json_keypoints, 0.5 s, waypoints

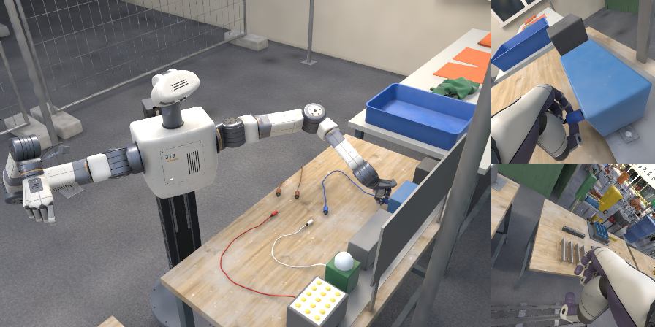R 318 -460 352, 0 0 -100, 100 0 0, 20, tips 17 22 106, 17 71 108, 6 44 75, -10 40 66, -22 39 59. L 421 727 36, 16 8 -98, 40 -92 -1, 4, tips 17 -33 106, 18 -60 109, 6 -45 63, -10 -43 56, -22 -42 51. Base. Camera 1457 -327 1221, -75 33 -57, 42 91 -3
{"right": {"points": [317.7, -460.3, 471.8, 297.7, -460.3, 351.8, 337.9, -460.3, 351.8], "thumb": [16.7, 22.2, 106.1], "index": [17.1, 71.1, 107.6], "middle": [6.1, 43.7, 74.6], "ring": [-9.9, 40.5, 66.2], "little": [-21.7, 39.1, 59.1]}, "left": {"points": [402.3, 716.8, 154.4, 426.1, 715.8, 36.2, 416.5, 738.0, 36.5], "thumb": [17.0, -33.0, 106.0], "index": [18.0, -59.6, 108.8], "middle": [6.4, -44.8, 62.6], "ring": [-10.0, -42.6, 56.2], "little": [-21.9, -42.0, 50.9]}, "base": [0.0, 0.0, 0.000]}

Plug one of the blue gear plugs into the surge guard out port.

{"right": {"points": [317.9, -460.5, 471.7, 297.9, -460.5, 351.7, 338.0, -460.5, 351.7], "thumb": [17.2, 22.3, 106.0], "index": [17.1, 71.2, 107.7], "middle": [6.1, 43.7, 74.7], "ring": [-9.9, 40.5, 66.4], "little": [-21.5, 39.1, 59.1]}, "left": {"points": [405.6, 716.7, 154.8, 428.6, 717.5, 36.6, 420.7, 735.9, 36.9], "thumb": [20.3, -54.2, 93.0], "index": [26.2, -28.7, 83.0], "middle": [6.4, -44.8, 62.5], "ring": [-10.3, -42.0, 56.4], "little": [-21.2, -41.3, 51.0]}, "base": [0.0, -0.1, 0.000]}
